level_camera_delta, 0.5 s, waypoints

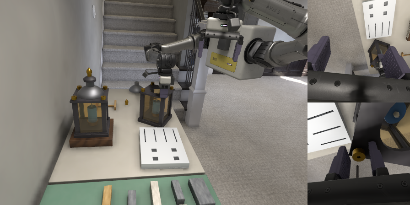R 77 401 954, 1 100 0, 0 0 100, 35. L 207 120 625, 0 100 0, -97 0 26, 94. Base. Camera 603, 3 43 90, 100 -7 0

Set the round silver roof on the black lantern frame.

R489462531500500500524 L500500500 B500500500
